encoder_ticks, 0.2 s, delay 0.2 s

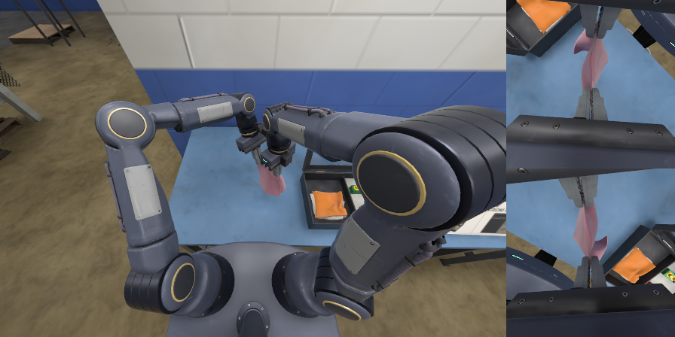R joints -64 30 -46 104 -1 66 -20, 384 -85 248, -6 -8 -100, 65 -76 2, 3. L joints -4 49 34 78 -20 76 -97, 454 -24 223, -29 -27 -92, -65 76 -2, 2. Torso joints 590. Base. Head 0 54. Camera 46 0 744, 58 0 -81, 0 -100 0
1321,2391,1525,3227,2041,2804,1819,3,2005,2605,2438,2939,1820,2918,943,2,590,0,0,2048,2048,2667

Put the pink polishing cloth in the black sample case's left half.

1356,2397,1546,3181,1976,2892,1668,0,2049,2568,2447,3020,1909,2809,1054,0,589,0,0,2048,2047,2666
